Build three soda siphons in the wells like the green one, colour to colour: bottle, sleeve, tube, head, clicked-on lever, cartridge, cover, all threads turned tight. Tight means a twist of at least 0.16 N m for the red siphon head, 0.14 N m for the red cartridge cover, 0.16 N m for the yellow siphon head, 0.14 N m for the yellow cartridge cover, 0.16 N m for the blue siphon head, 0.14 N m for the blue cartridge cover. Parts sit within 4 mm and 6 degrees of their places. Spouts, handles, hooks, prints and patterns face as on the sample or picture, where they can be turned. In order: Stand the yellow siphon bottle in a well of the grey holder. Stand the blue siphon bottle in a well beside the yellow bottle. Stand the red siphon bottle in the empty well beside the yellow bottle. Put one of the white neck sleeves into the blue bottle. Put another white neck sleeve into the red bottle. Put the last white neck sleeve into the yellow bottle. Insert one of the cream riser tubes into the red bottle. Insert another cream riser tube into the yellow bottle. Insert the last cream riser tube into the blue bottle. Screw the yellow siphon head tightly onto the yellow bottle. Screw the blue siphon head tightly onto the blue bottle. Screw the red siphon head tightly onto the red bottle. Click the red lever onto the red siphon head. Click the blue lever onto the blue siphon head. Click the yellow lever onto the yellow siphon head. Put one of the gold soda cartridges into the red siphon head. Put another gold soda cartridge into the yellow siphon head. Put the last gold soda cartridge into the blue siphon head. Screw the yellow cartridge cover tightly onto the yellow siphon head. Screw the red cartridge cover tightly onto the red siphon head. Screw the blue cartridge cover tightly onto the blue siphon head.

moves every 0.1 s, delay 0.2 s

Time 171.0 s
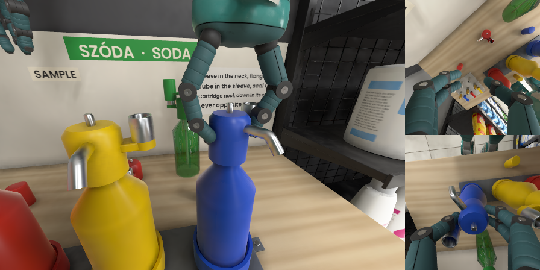C522 R506511291500600500400500507041t500471644i512528646m488530646e581458286 L413481327500600500587500451040t500529645i512472646m488472646e389424257

R500505501500556500500t500530489i500477493
R501505500500555500500
R501504501499555500500e501495499
R500504501499555500500
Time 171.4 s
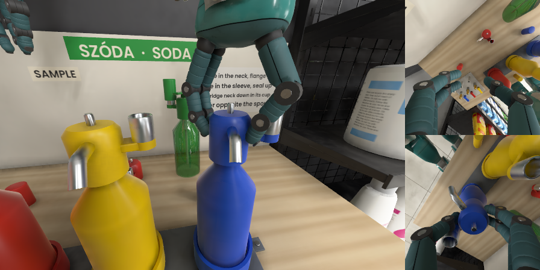C522 R506512291500600500435500576041t500471644i512528646m488530646e581456286 L413481327500600500587500451040t500529645i512472646m488472646e389424257

R500504501499556500500
R500505501499556500500
R501504501499555499500
R501504501499555499500
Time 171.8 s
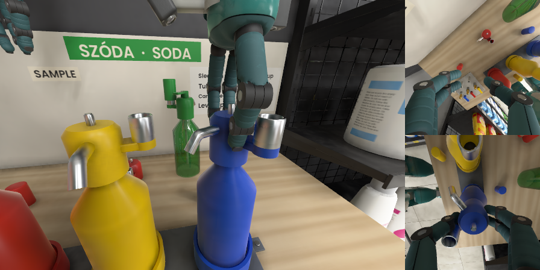C522 R506512291499600500510500599041t500471644i512528646m488530646e581454286 L413481327500600500587500451040t500529645i512472646m488472646e389424257

R501505501499555500500
R501504501499554500500
R501504500499549499500e500494499
R501504500499543499500e499494499
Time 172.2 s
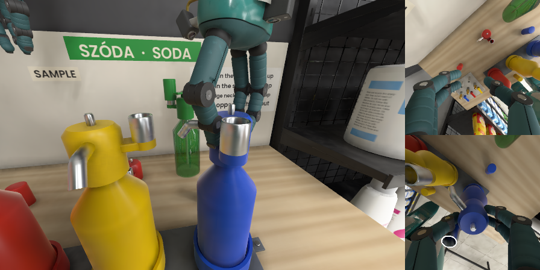C522 R506512291500600500578500563041t500471644i512528646m488530646e581453286 L413481327500600500587500451040t500529645i512472646m488472646e389424257

R501504500499526500500e501498500
hold
R501504500500502500500
hold
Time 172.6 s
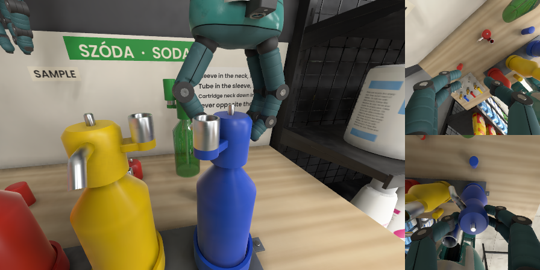C522 R506511292500600500596500527041t500471644i512528646m488530646e580450285 L413481327500600500587500451040t500529645i512472646m488472646e389424257

hold
R501502500t500523493i500483496m500480495
R501501499t500508498i500494499m500493499
Rt500499500i500501500m500501500
R501499500
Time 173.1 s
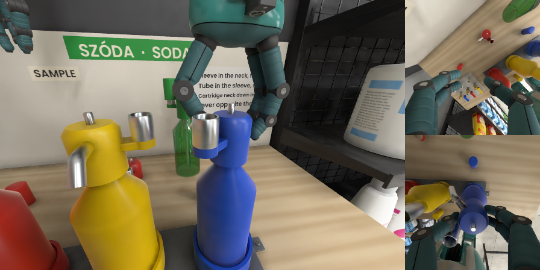C522 R506511291500600500596500527042t500470645i512528646m488530646e580450285 L413481327500600500587500451040t500529645i512472646m488472646e389424257

R500488500t500499500i500502500m500502500
R500476500500498500500t500498500i500503500m500502500
R500471499500489500500t500493500i500509500m500508500
R500475499500477500500t500492500m500507500
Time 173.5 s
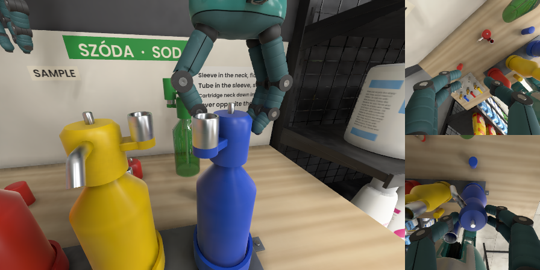C522 R506506291500600500596500528047t500467645i512531646m488532646e580447285 L413480327500600500587500451040t500529645i512472646m488472646e388424257

R500486500500463500500
R500495501500452500500
R500500501500447500500t500499501
R501500500500446500500i500501501e500506501
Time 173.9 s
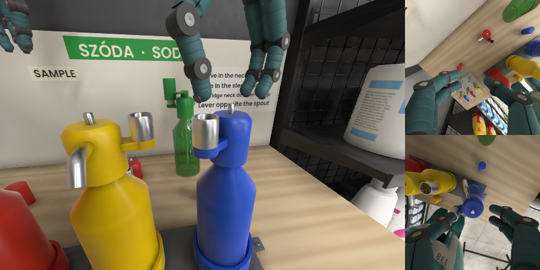C522 R506499291500600500571500571061t500460645i512538646m488539646e580447285 L413481327500600500587500451040t500529645i512472646m488472646e388424257

R500500500500446501500
R500500500500446501500
R500501500500447500500
R500500500501447500500
